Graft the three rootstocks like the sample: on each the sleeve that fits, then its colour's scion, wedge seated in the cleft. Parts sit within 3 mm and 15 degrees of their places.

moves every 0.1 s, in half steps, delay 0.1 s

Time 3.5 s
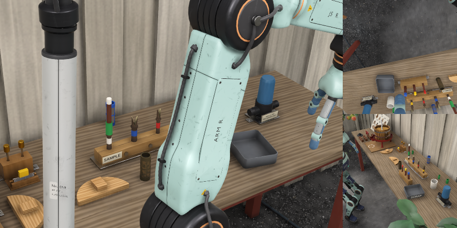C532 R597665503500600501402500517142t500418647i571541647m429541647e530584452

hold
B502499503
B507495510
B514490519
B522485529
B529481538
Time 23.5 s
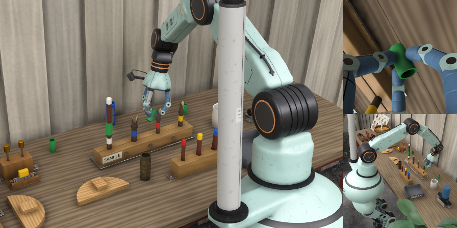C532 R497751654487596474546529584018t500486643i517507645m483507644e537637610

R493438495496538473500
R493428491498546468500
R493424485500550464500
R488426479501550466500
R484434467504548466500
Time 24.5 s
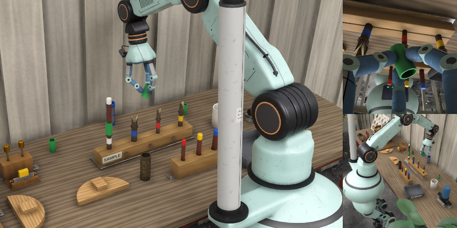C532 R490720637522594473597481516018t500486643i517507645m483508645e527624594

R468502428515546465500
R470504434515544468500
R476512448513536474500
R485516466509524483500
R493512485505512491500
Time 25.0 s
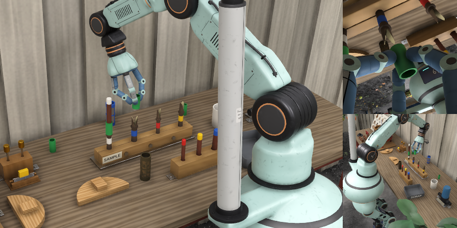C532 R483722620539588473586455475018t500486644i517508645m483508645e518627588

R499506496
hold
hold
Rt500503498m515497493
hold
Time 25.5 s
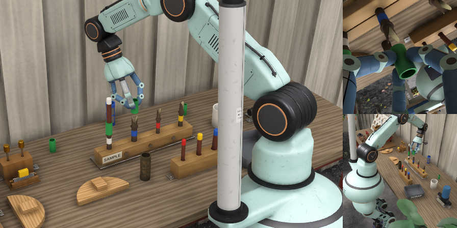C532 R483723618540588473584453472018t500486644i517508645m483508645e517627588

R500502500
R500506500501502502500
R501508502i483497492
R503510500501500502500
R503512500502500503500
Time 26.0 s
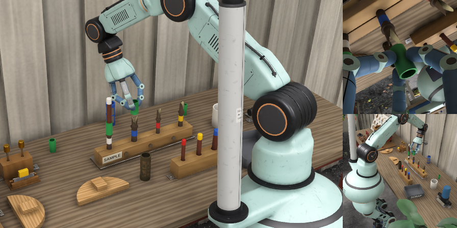C532 R483725619539588474584454471018t500486643i517508645m483508645e518627588

R500510500m516497493
R500510500
R500512500
R500512500t500502499
R500510500
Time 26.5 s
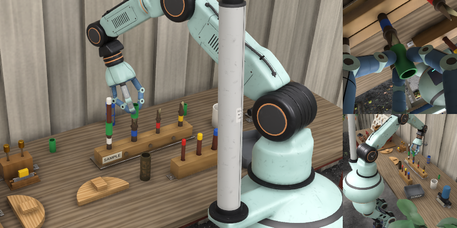C532 R483728619538589474584455470018t500486643i517508645m483508645e517628588

R500510500
R500510500
R500510500
R500510500
R500510500
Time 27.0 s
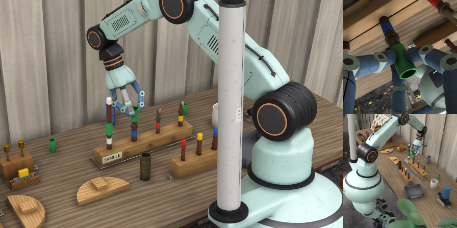C532 R483731619538589474584455470018t500486643i517508645m483508645e517629589

R500512500
R500512500
R500510500
R500510500
R500512500
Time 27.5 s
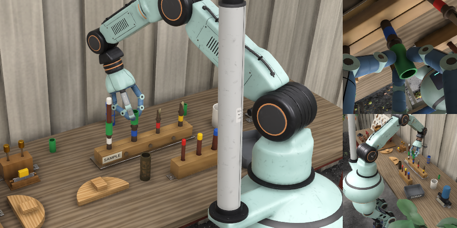C532 R483734619538589474584455470018t500486643i517508645m483508645e516631589

R500510500i482497492
R500510500
R500510500m517498492
hold
R500504500t500501500i483497492
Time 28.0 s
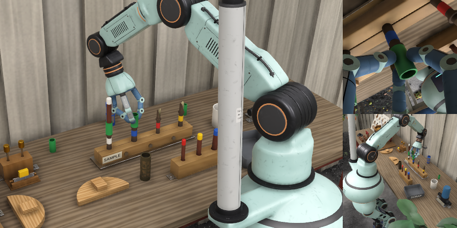C532 R483736619538589474584455470018t500486643i517509645m483508645e515632590

R500500500m516498493
hold
Rm517497493
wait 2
Rm517497492
Ri490498496m510498496
Rt500501500i499500500m501500500
Rt500498500i502501500m498501500
Rt500495500i503502500m497502500
Rt500491501i505504500m495504500
Rt500490502i506505501m494505501
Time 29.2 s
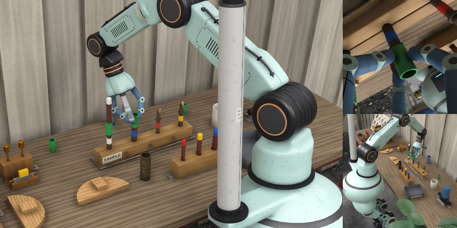C532 R483736619538589474584455470027t500481644i520511645m480510645e515632590

Rt500492502i504503501m496503501
Rm498502501
R500490500t500496501i502501501m498502501
R500468500
R500452500500494503500
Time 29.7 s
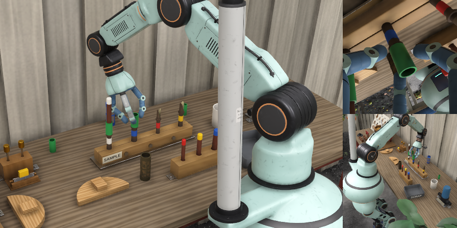C532 R483733619538589474584455470041t500472646i525514647m475514647e516630589

R497452500495486507500t500499500
R491462502490472510500t500499500
R483476504487458516500
R474484506486448521500
R471490505486444521500
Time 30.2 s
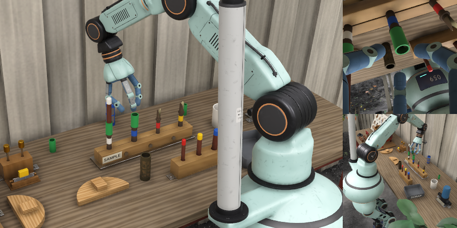C532 R480724619534591478594465502043t500471646i525514647m475515647e518625587

R469494507486442521500
R469498507486442521500
R469498507487442518500
R469498507488442517500
R468500505491440517500
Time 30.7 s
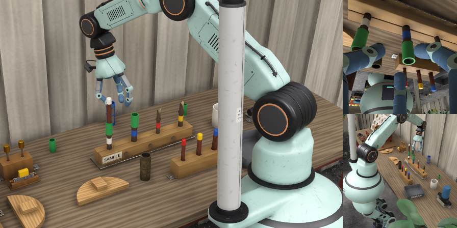C532 R471723621528595483582486555043t500471646i525514647m475515647e516626585

R467500506491440517500
R469500507491442517500
R471500505492440516500
R470500504494440515500
R468500502494440515500
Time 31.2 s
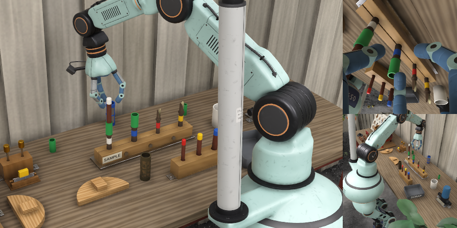C532 R462723623520597490540501592043t500471646i525514647m475515647e515627584

R467500501496440514500
R469500499496440511500
R469500499496440511500
R468500498497438512500
R469500494499438511500
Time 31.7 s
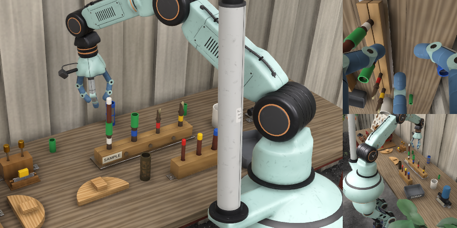C532 R453723623512599496482506598043t500471646i525514647m475515647e512628582

R471500492500438510500
R469500494502438509500
R470500491502440506500
R468500489502440506500
R470500488503438507500
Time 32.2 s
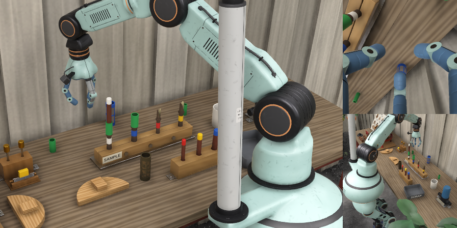C532 R444723621505600503430502571043t500471646i525514647m475515647e510628579

R472500487505438506500
R472500484505438506500
R472500484505438503500
R473502486507438502500
R472506487508440504500
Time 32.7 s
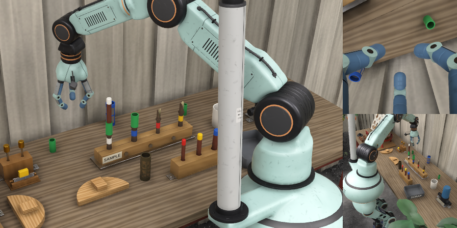C532 R436723617497600509402496520043t500471646i525514647m475515647e509627576

R473508486510438503500
R474512487510440500500
R474516487510446500500
R470528488508460501500
R464548490503480500500
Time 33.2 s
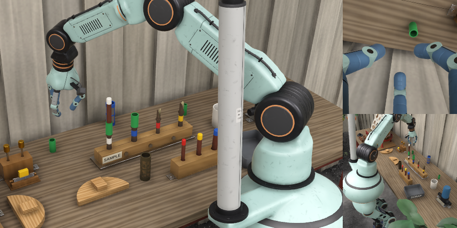C532 R429728614490598514405495469043t500471646i525514647m475515647e506629573

R462570494
R467590501
R477590503
R487568506501500502500
R494540505
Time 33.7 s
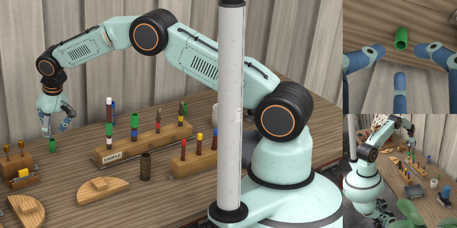C532 R421748614491599514406496466043t500471646i525514647m475515647e498647575

R500516503
hold
R500500500
hold
R500508500t500505500i495497500m505497500
R502524499
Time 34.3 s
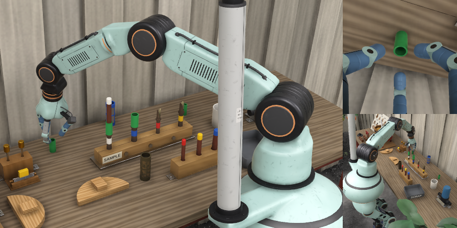C532 R421751614490598514406495466042t500471646i525514647m475515647e498649575

R503536498t500505500i495497500
R502536499t500501500i497499499m503498499
R500526500t500505498i493496497m507496497
Rt500505500i495498500m504497500
R500502500t500504501
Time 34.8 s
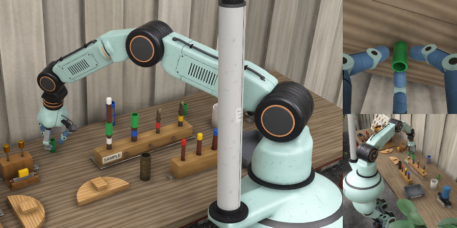C532 R421759614490599514406496466026t500478646i517510645m482510645e496654575

Rt500502501i498499501m502499501
Rt500504500i496498500m504498500
Rt500505500i496497500m504498500
Rt500505500i496497500m504498500
Rt500503499i496497498m504498498
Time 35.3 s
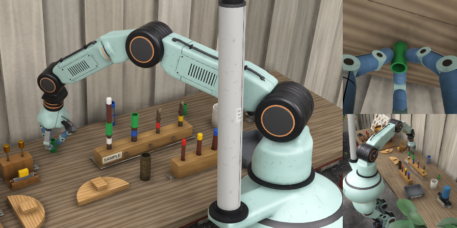C532 R421758614490598514406495466018t500483647i514508647m485509647e496654575

Rt500506496i491494494m509495494
R500502500t500510494i486492491m514492491
R500490500m513493493
R502464499m511493494
R506436498
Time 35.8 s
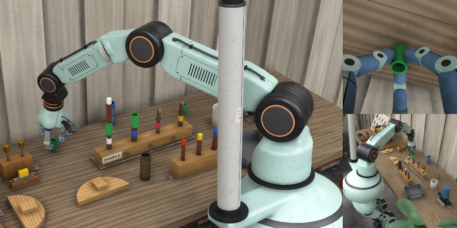C532 R421757614490598514406495466015t500483646i513507646m487508645e497651575

R515408496
R527390499499500498500
R543386509
R562396523498500497500
R580416536
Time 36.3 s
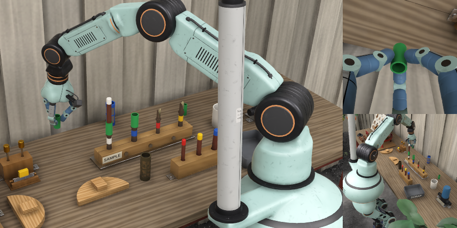C532 R429730615490598514406495466015t500483646i513507646m487507645e507628574

R593440549
R604464560
R608484562496502498500
R610494561
R613498555498500497500
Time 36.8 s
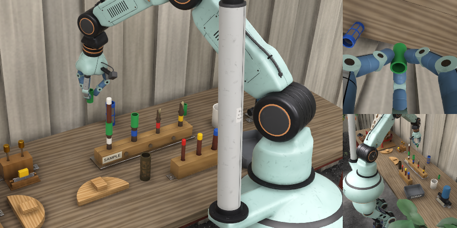C532 R456718629491599512406495467015t500483646i513507646m487507645e525612579

R617500544
R622500538
R622500531499500498500
R621500523
R626500520
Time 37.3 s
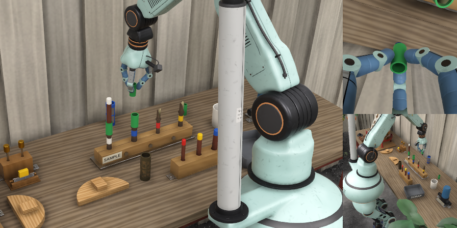C532 R489718640491599511406495467015t500483646i513507646m487507645e541602582

R622500515498500497500
R614500514
R592506513
R566514509
R535514505
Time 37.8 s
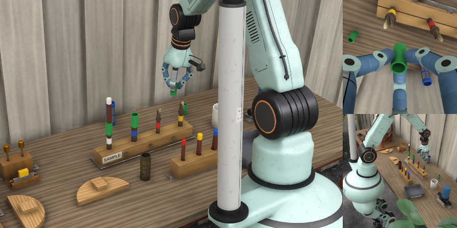C532 R519719644492599510406496466015t500483646i513507646m487507645e552598582

R512510503
R503504500500500497500
hold
hold
hold
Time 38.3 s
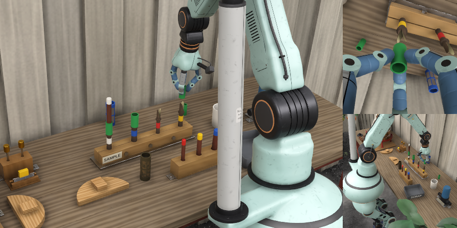C532 R522721644493599510406497466015t500483646i513507646m487507645e553598583

R499504498
R500510497499500498500
R500512497498500497500
R499510498
R499510498499500498500
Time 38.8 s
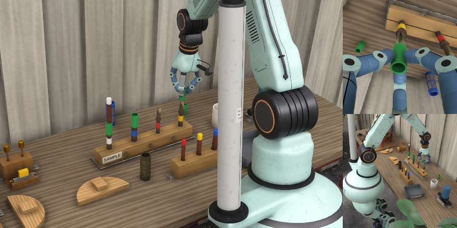C532 R522723644495599509406498467015t500483646i513507646m487507645e552599584

R500512497499500498500
R500512497
R500510500
R500510500
R500512500
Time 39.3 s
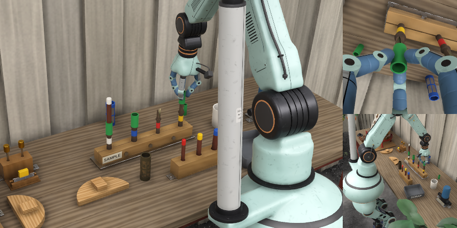C532 R522726643495600508406499467015t500483646i513507646m487507645e551601585

R500512500
R500510500
R500510500
R500510500
R500510500
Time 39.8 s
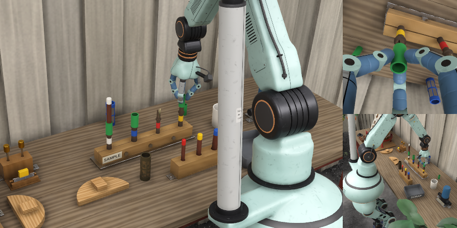C532 R522729643495600508406499467015t500483646i513507646m487507645e550602587

R500512500
R500512500
R500512500
R500510500
R500510500
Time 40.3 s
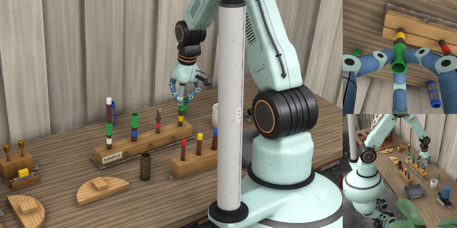C532 R522732643495600508406499467015t500483646i513507646m487507645e549604589

R500512500t500510495m510494495
R500512500
hold
R500500500
hold
hold
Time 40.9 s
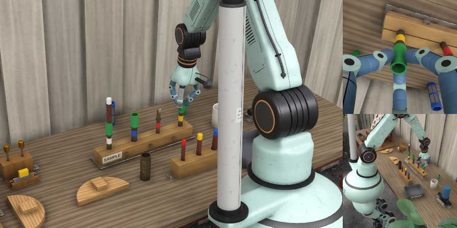C532 R522734644495600508406499467015t500484646i512508646m486507646e549605590

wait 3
Rt500509496i489493494m510494495
Rt500504498i495497497m505497498
Rt500499500i501500500m499500500
Rt500497500i502501500m498501500
Rt500496500i503502500m497502500
hold
Rt500499500i503502500
Ri503501500m498501500
Rt500498500i504502500m497502500
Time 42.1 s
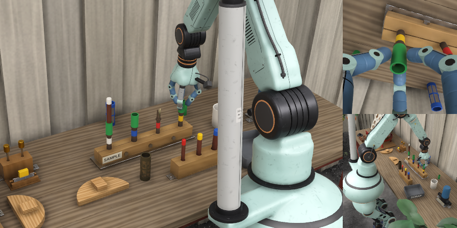C532 R522734644495600508406499467024t500479646i517510646m483510646e549605590

R501484502t500493501i507504501m493504501
R501462504500502500500
R505460535497506500500
R507470576496510498500t500498500i502501500
R511490607495514497500m499501500
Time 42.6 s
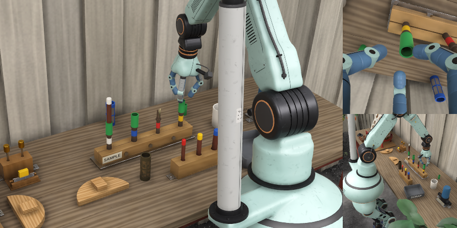C532 R523727652496600507404498471039t500472647i524514647m476513647e550605591

R514504617494516499500
R515530611494516499500
R512560595496516498500
R507586569498516497500
R502596542498514497500
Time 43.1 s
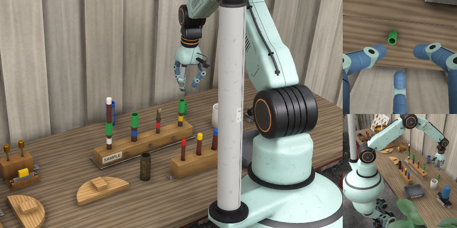C532 R526738679499600501401499486040t500472647i524514647m476514647e549627610

R502584519499512498500
R501560507500508500500
R500532500
hold
R499502498
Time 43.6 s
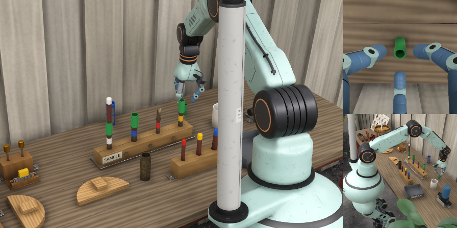C532 R526752681500600500400500492040t500472647i524514647m476514647e548638615

hold
Rt500503500i498499500m503499500
R502510499t500505500i495497500m505497500
R503526498t500505500
R502532496t500502500i498499500m502499500
R500528497t500504499i495497498m505497498
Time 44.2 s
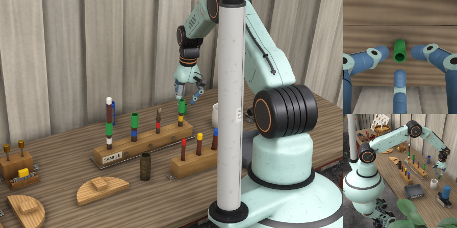C532 R526755681500600500400500492030t500477647i520512647m480512647e548640616

R500520500t500505500i495497500m505497500
Rt500505500
R500500500t500504501i497498501m503498501
Rt500505500i496497500m504497500
Rt500505500i495497500m505497500
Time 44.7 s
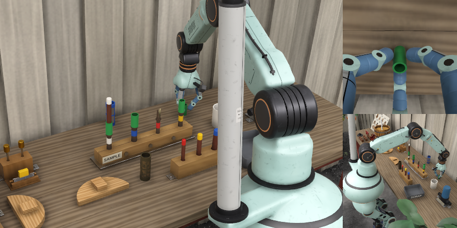C532 R526759681500600500400500492019t500483647i515509647m485509647e548642617

Rt500506500i495497500m505497500
Rt500503499i496498498m504498498
Rt500507496i491495494m509495494
Rt500510494i486492491m514492491
Rt500511494
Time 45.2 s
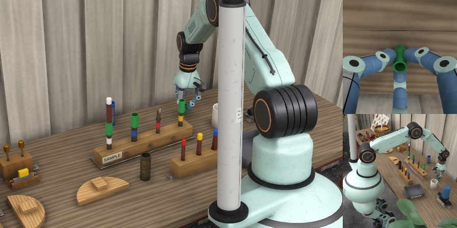C532 R526759681500600500400500492013t500486647i513507647m488507647e548642617

R500484500
R500462500m513492492
R498432497
R497410493
R492396483499500498500
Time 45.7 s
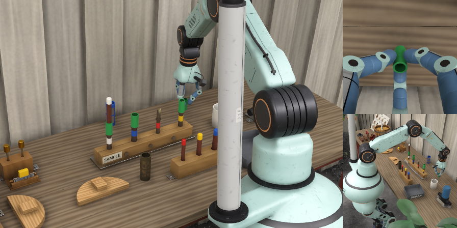C532 R526748680499600500400500492012t500486646i512507646m488507646e549632613

R488392472
R477400452
R468416434
R459438417
R455462405
